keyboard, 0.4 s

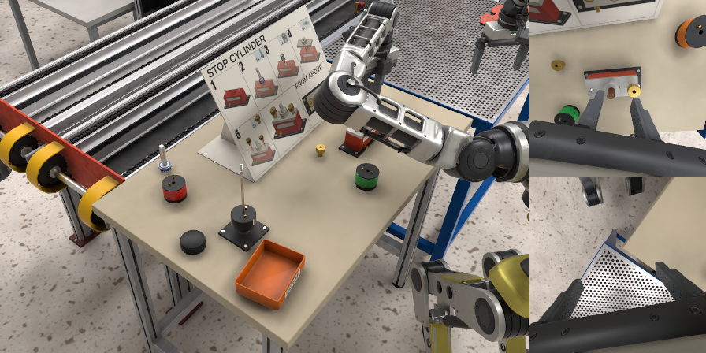R 610 732 1204, 0 100 0, -99 0 -17, 110. L 267 759 1120, -1 100 0, 83 1 55, 41. Base. Camera 1699, 0 68 73, 100 0 0

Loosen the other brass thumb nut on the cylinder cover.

L> d24 f11 w16 e30
